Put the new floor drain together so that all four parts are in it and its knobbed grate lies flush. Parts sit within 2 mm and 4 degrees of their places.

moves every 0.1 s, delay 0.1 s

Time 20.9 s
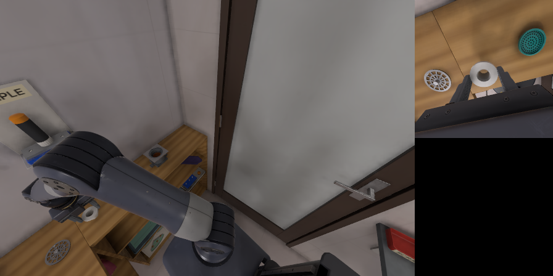C543 R372654304500600500560500580057e440546292

R516495508
R526492516
R533490523
R537488530
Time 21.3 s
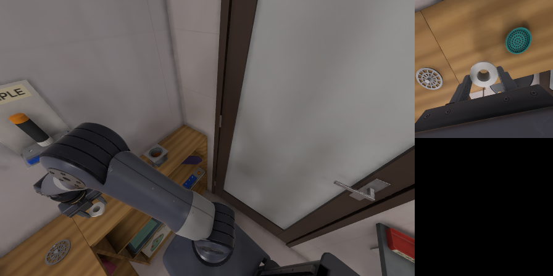C543 R381652309500600500560500580057e445543294

R536487534
R534487536
R533487539
R531487540
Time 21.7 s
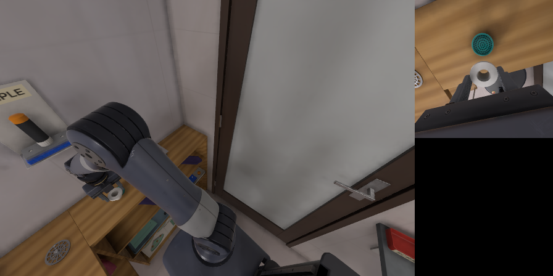C543 R396647324500600500560500580057e456535299

R530487541
R529487542
R527487542
R525487543
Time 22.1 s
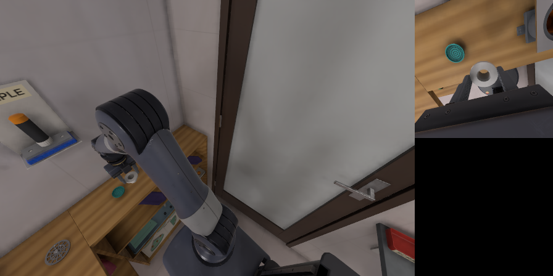C543 R408641342500600499560501580057e464532305

R524486544
R524487543
R522487544
R517488546
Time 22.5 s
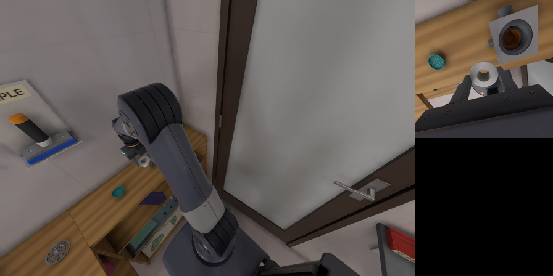C543 R419635361500600500560501580057e470532311

R513489547
R507496541
R501504532
R499511519
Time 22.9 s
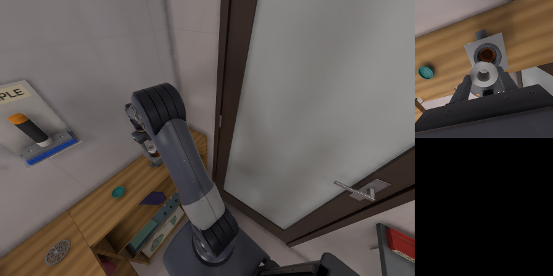C543 R423633380500600499560501580057e471535320

R500514508
R501509502
hold
R501500499
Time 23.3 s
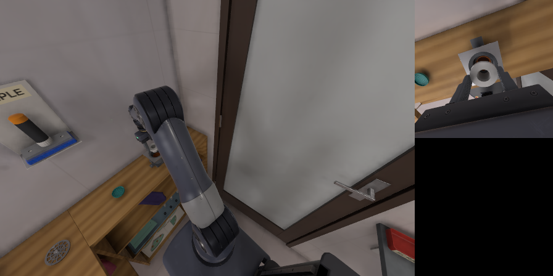C543 R423637384500600500560500580057e469539325

hold
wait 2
R501505499
R500512499
R500517499
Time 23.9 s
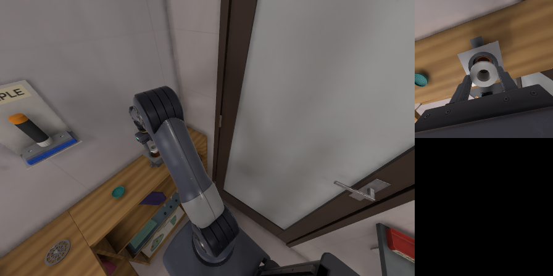C543 R423639384500600500560500580057e469539325

R501518500
R501515500
R501511499
R501508499
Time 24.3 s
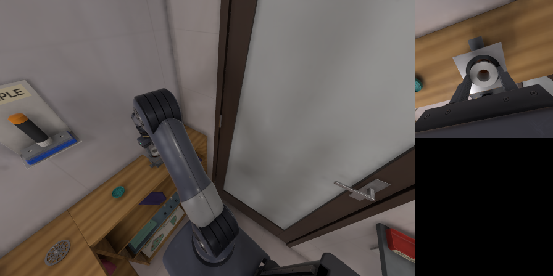C543 R423646384500600500560500580057e467542328

R501507499
hold
hold
R501499500
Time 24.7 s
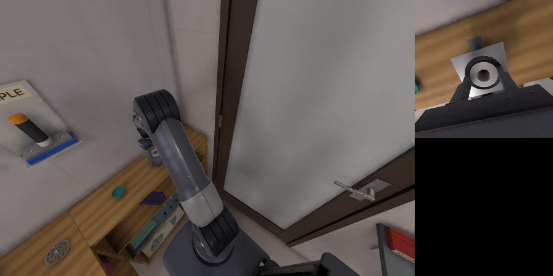C543 R423649383500600500560500580057e466543329

hold
R501499500500500500510
R501499500500500500506
hold
hold
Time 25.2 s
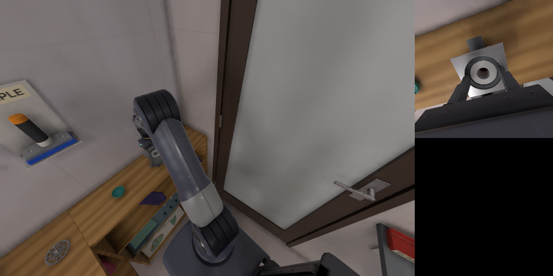C543 R423649384500600500560500580063e466543329

hold
hold
R500491499
R501482497500500500460
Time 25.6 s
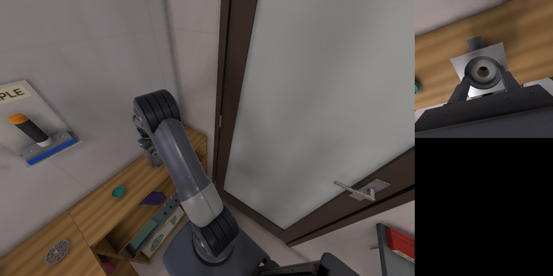C543 R423649383500600500560500580063e466543329

R503478488500500500460
R504481478500500500460
R499493466
R493505457
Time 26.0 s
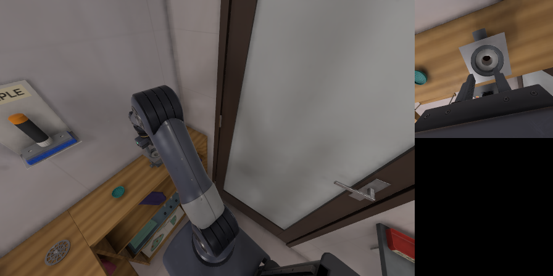C543 R423641377500600500560500580037e469538323

R485512454
R478513454
R473514454
R471514456
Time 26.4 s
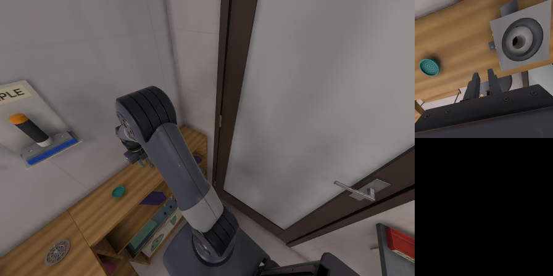C543 R415646357500600500560500580019e466535315

R469513459
R468513460
R466513465
R466512472
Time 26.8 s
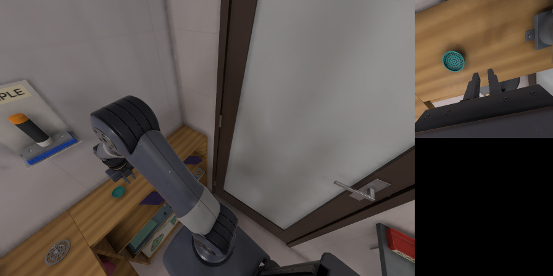C543 R401652339501600500560499580019e457537309

R471508482
R477505491
R481503496
R484503498
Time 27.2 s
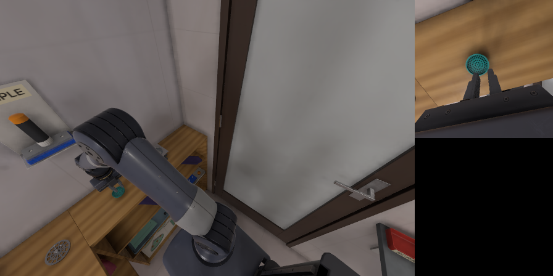C543 R389656332501600500560500580019e448543306

R491501499
hold
hold
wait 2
R502504500
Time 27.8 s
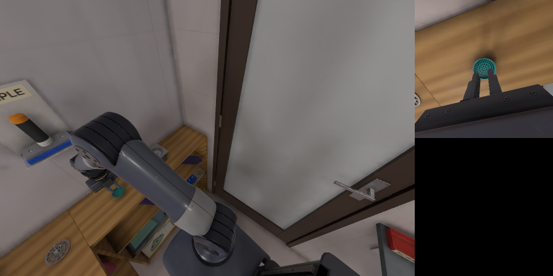C543 R385656332500600500560500580019e445545306

R502510500
R502514500
R502514500
R501511500
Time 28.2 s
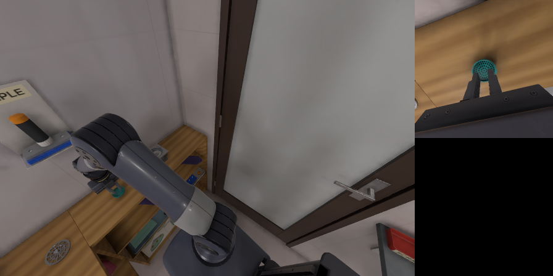C543 R385660332500600500560500580019e444547307

R501508500500500501511
hold
hold
hold
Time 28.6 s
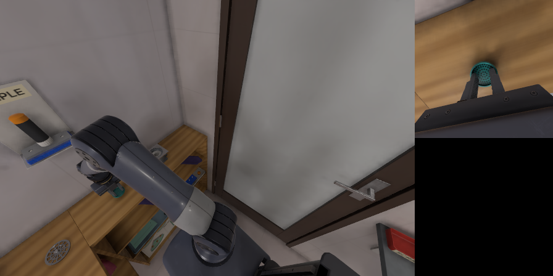C543 R385664332500600500560500580028e443548308

R501499500500500500506
R501498500
R501497500
R501495500
R501492500
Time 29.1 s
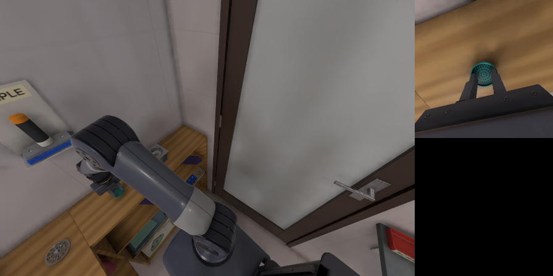C543 R385664332500600500560500580029e443548308

R501487500
R501485500
R502487500
R501491500
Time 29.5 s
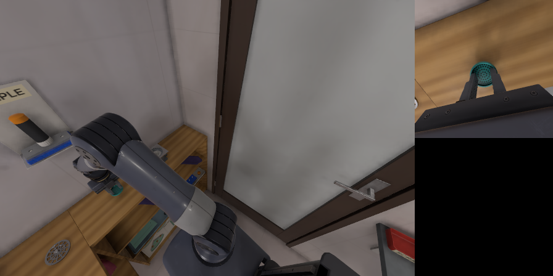C543 R385659332500600500560500580029e445546307

R501494500
hold
hold
hold
R508499495
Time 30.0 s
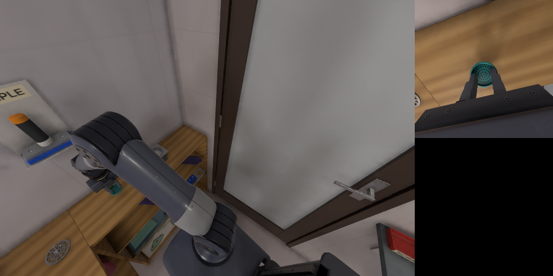C543 R385657332500600500560500580029e446545306

R516498491
R526495492
R534492498
R535488513
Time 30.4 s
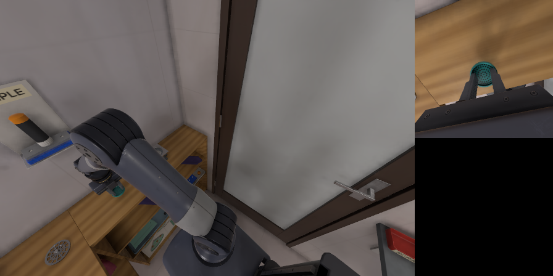C543 R392656329500600500560500580030e450541304

R532485528
R528484539
R527483543
R525483544
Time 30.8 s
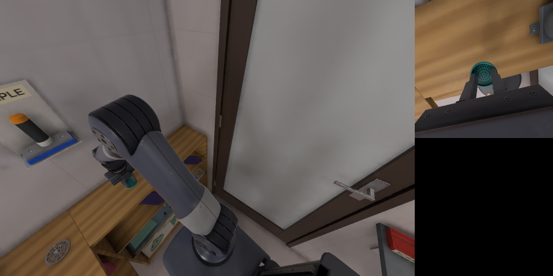C543 R405650339499600500560501580030e460535308

R524482545
R523482546
R522483545
R520484546
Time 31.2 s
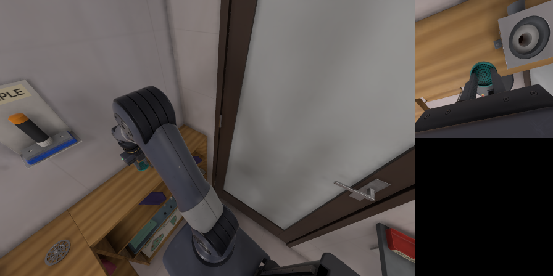C543 R416643359499600499560501580030e467534314

R516486545
R510492540501500499500
R505500531
R502509518
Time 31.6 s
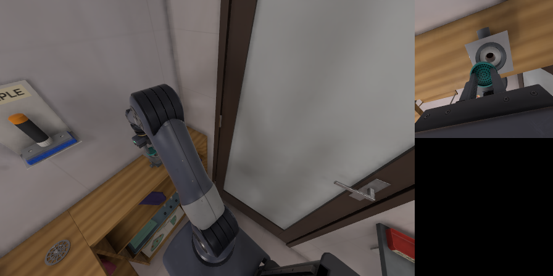C543 R422637378500600500560500580030e469537322

R501514508
R500510502
R500503500
hold
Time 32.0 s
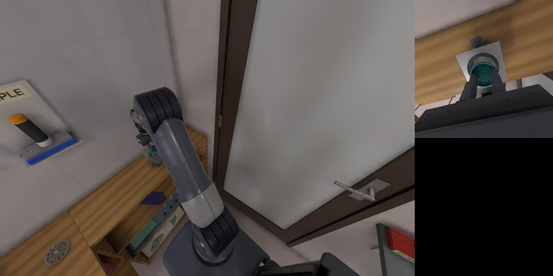C543 R423642384500600500560500580030e468540326

hold
R501505499
R501511499
R501515500
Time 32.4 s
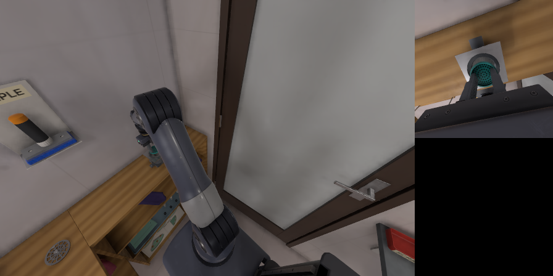C543 R423644383500600500560500580030e467541327

R501516500
R501513499
R501509499
R501507500
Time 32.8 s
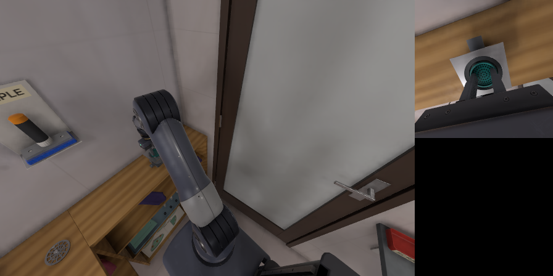C543 R423650383500600500560500580030e466543329

R501506500
hold
hold
R501500499500500500490
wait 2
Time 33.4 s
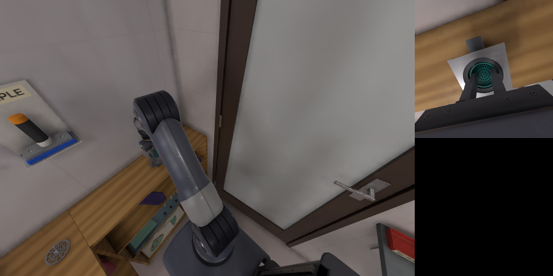C543 R423652384500600500560500580030e465544330

hold
hold
R500500500
hold
hold
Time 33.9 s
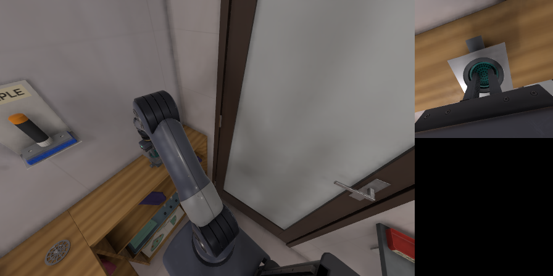C543 R423652383500600500560500580019e465544330

hold
R501492500
R501483498
R500481490
R498485479500500500508
